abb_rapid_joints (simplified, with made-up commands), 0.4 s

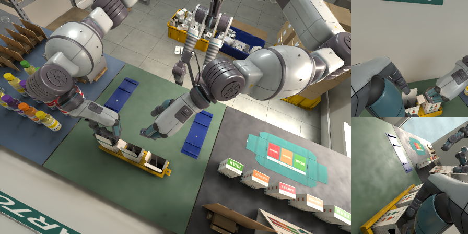R joints 93 19 -47 49 90 -80 -99, 947 -90 109, 35 16 -92, -35 94 3, 8, tips 21 38 153, 24 77 154, 8 55 92. L joints 109 42 -82 92 71 -46 68, 874 45 236, 0 -57 -82, -100 -1 1, 30, tips 22 -23 153, 22 -93 154, 9 -54 93. Torso joints 450. Base. Camera 1068 157 711, -46 -9 -88, -41 91 12
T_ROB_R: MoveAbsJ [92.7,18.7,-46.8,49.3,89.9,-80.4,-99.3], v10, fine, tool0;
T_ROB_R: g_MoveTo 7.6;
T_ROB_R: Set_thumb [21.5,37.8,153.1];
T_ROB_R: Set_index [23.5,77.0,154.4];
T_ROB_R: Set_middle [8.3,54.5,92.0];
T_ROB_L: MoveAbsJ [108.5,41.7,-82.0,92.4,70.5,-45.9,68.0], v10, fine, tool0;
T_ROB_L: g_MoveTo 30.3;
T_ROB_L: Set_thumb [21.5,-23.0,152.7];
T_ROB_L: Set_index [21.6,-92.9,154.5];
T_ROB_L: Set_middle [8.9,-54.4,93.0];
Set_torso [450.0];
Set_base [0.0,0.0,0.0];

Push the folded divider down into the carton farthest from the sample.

T_ROB_R: MoveAbsJ [92.6,18.8,-46.7,49.5,89.9,-80.3,-99.2], v10, fine, tool0;
T_ROB_R: g_MoveTo 0.0;
T_ROB_R: Set_thumb [21.8,38.5,153.2];
T_ROB_R: Set_index [23.5,77.4,155.2];
T_ROB_R: Set_middle [8.3,54.5,93.2];
T_ROB_L: MoveAbsJ [108.5,41.7,-82.1,92.4,70.5,-45.9,68.0], v10, fine, tool0;
T_ROB_L: g_MoveTo 30.5;
T_ROB_L: Set_thumb [21.7,-22.9,152.7];
T_ROB_L: Set_index [21.4,-92.7,154.5];
T_ROB_L: Set_middle [8.9,-54.7,92.6];
Set_base [-0.1,0.0,0.0];
